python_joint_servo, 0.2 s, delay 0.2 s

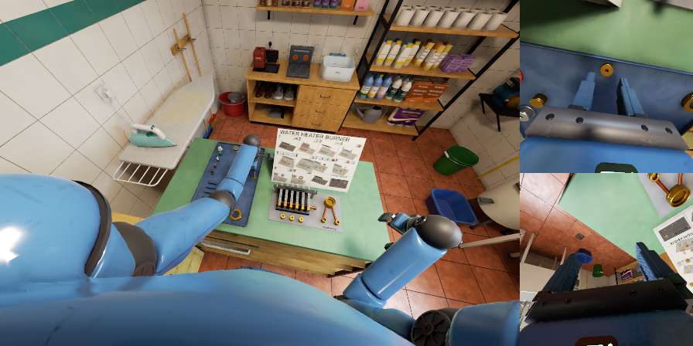R joints 32 -2 139 0 -111 0, 390 -410 1106, 37 -23 -90, 53 85 1, 94. L joints -4 32 61 0 -93 96, 623 175 938, 0 0 -100, -100 -4 0, 38. Torso joints 803. Base. Camera 100 16 1718, 55 13 -82, 23 -97 0
right.servo_j([0.564, -0.036, 2.419, 0.005, -1.939, 0.004])
right.gripper.move(0.094)
left.servo_j([-0.074, 0.566, 1.064, 0.003, -1.631, 1.680])
left.gripper.move(0.038)
torso.move(0.803)
base.move(0.000, 0.000, 0.000)

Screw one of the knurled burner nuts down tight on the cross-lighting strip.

left.servo_j([-0.074, 0.568, 1.033, 0.003, -1.603, 1.680])
left.gripper.move(0.032)
